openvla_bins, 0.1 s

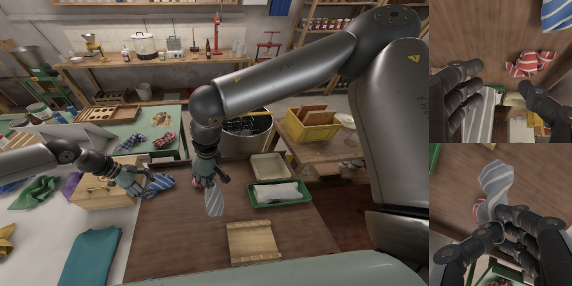R -21 127 507, 0 69 73, -75 48 -45, 0, tips 0 -6 143, 23 3 144, 0 12 147, -23 3 144. L -278 184 621, 55 53 64, -10 -72 69, 40, tips 0 29 145, 23 -28 147, 0 -28 147, -23 -28 147. Base. Camera 781, 0 -69 -73

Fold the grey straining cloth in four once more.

128 127 126 128 121 121 0 128 128 128 128 128 128 128 128 128 128 128 128 130 130 125 129 134 122 80 128 128 128 128 128 128 128 128 128 128 128 128 128 128 128
